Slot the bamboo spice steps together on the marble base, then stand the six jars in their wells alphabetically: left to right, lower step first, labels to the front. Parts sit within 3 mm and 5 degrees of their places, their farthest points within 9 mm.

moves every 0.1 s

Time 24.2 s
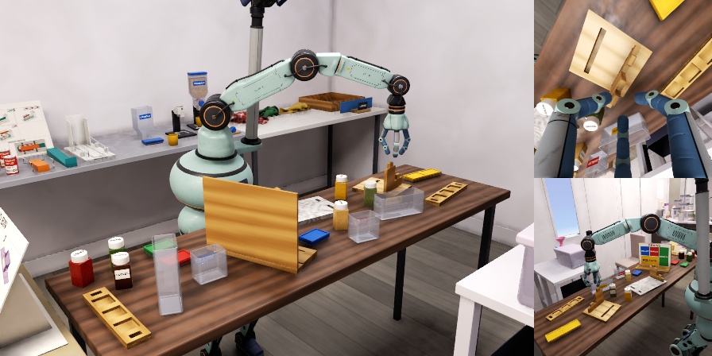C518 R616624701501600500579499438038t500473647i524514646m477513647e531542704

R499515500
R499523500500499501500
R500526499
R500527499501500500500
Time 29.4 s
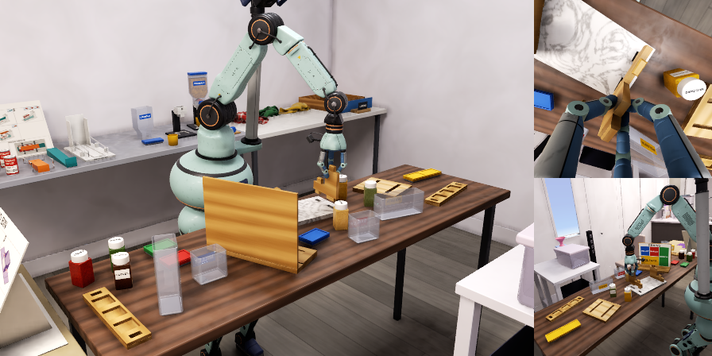C518 R551635664495600497586506551007t500483647i505505645m492505644e498510687

R498511500t500520489i497486494
hold
hold
hold
R501501500500499499500
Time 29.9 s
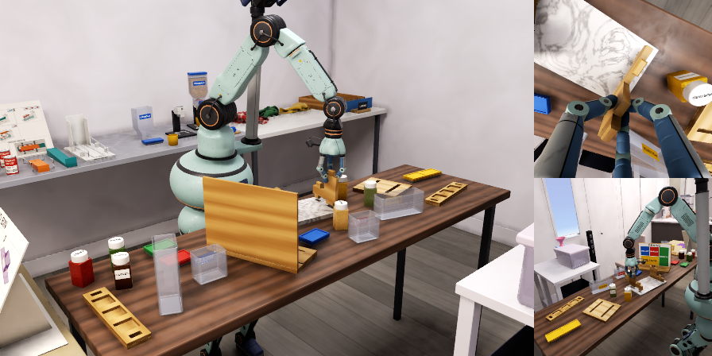C518 R551637664494600497586506551007t500483647i505505645m492505644e499511686

R501503500501498499500
R501504500501498499500
R501504500501498499500
R501505500
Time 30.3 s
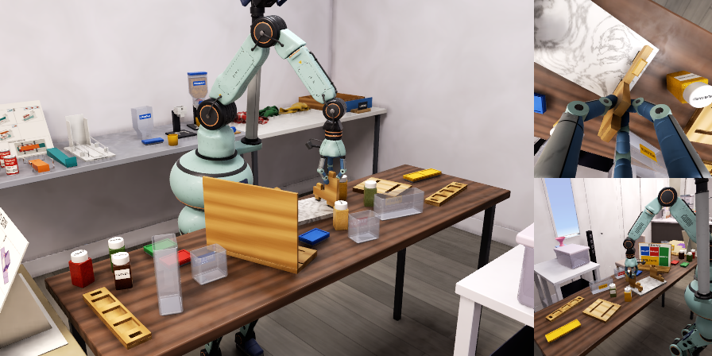C518 R551639664496600498584504554007t500483647i505505645m492505644e499512686

R500505500
R500504500
R500504500
R500505500
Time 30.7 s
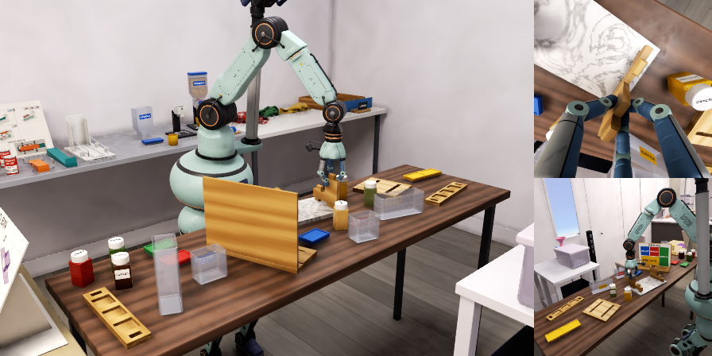C518 R551641664496600498584504554007t500483647i505505644m491505644e500513685

R500506501
R500506501
R499507501
R499508501
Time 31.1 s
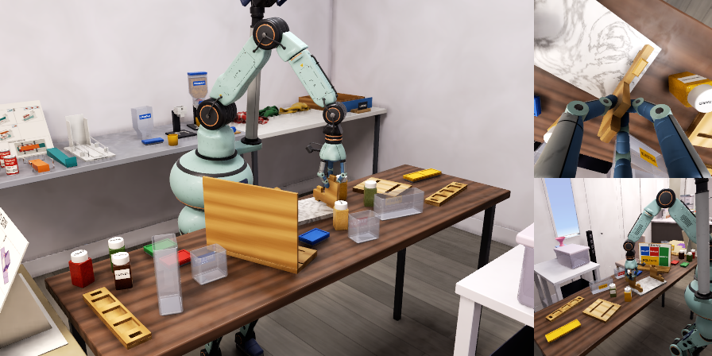C518 R552642664496600498584504554007t500483647i505505644m491505643e501513685

R499509501
hold
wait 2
R500506500t500523487i495485493m504488495
R500507500t500525485i492483491m506486493
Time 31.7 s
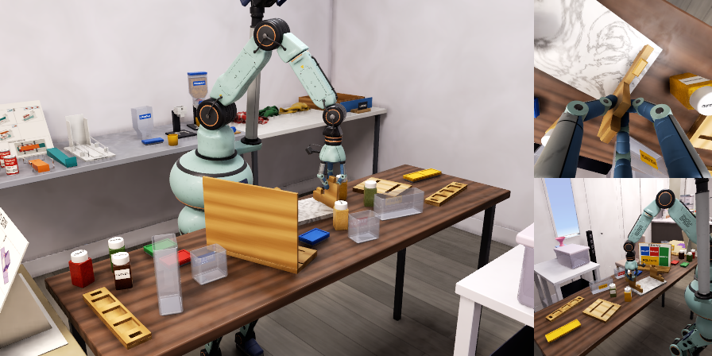C518 R551644664496600498584504554007t500483647i505505644m492505643e502514684

R500508500
R500508500t500525485
R500508500t500522489i482487485m517490488
R500508500
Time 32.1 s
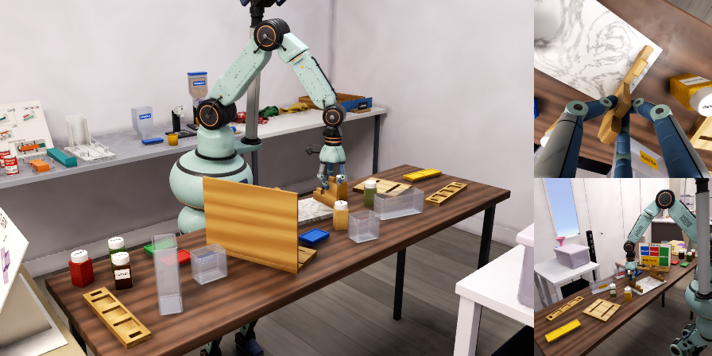C518 R551644664496600498584504554006t500484646i504506643m493506643e502514684

hold
hold
R500503500i483486486
R500500500t500516492i487489490m512491492
R500500500t500505498i495496497m504497498
